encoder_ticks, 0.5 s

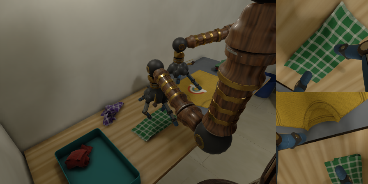R joints 48 52 -106 97 49 -81 -62, 596 -148 124, 2 1 -100, -49 87 0, 95, tips 0 -57 179, 145 0 159, 0 58 178, -146 0 157. L joints 4 1 -21 102 0 -103 -73, 523 102 100, 0 0 -100, 1 100 0, 75, tips 0 47 179, 146 0 158, 0 -47 179, -144 0 160. Torso joints 597. Base. Camera -43 625 778, 67 -48 -57, -63 -78 -8
2597,2641,845,3153,2608,1125,1338,95,0,-57,179,145,0,159,0,58,178,-146,0,157,2089,2060,1805,3213,2053,873,1221,75,0,47,179,146,0,158,0,-47,179,-144,0,160,597,0,0,2048

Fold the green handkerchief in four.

2570,2642,835,3145,2611,1131,1300,63,0,-39,179,146,0,157,0,40,178,-146,0,158,2096,2055,1812,3219,2051,872,1206,75,0,48,179,145,0,158,0,-47,178,-147,0,156,597,0,0,2048
